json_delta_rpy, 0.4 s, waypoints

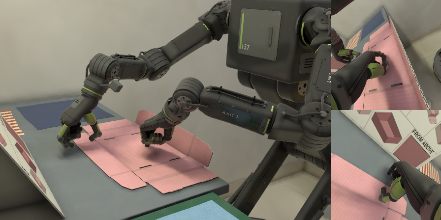R 645 -89 23, -13 1 -99, 99 1 -13, 28, tips 17 17 107, 16 76 108, 6 44 74, -10 40 66, -21 39 60. L 467 29 9, 1 -3 -100, -20 98 -3, 0, tips 33 -78 94, 26 -109 122, 5 -40 64, -10 -37 58, -22 -38 55. Base. Camera 981 828 438, -53 -79 -31, -84 54 3

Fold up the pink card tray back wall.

{"right": {"position": {"x": 0.1, "y": 0.0, "z": -0.9}, "thumb": {"thumb_x": -0.3, "thumb_y": -0.2, "thumb_z": 0.0}, "index": {"index_x": -0.1, "index_y": 0.2, "index_z": 0.0}, "middle": {"middle_x": 0.0, "middle_y": 0.3, "middle_z": -0.2}, "ring": {"ring_x": -0.8, "ring_y": 0.0, "ring_z": -0.2}, "little": {"little_x": 0.4, "little_y": 0.7, "little_z": -0.3}}, "left": {"position": {"x": -17.5, "y": 1.8, "z": -4.0}, "rotation": {"roll": 1.0, "pitch": 0.6, "yaw": -0.7}, "thumb": {"thumb_x": 0.4, "thumb_y": -0.7, "thumb_z": 0.5}, "index": {"index_x": 4.4, "index_y": 4.1, "index_z": 1.0}, "middle": {"middle_x": 0.0, "middle_y": 0.0, "middle_z": -0.1}, "ring": {"ring_x": -0.1, "ring_y": -0.1, "ring_z": -0.1}, "little": {"little_x": 0.7, "little_y": 0.0, "little_z": 0.3}}, "base": {"forward": -0.1, "left": 0.1, "turn_left": 0.0}}
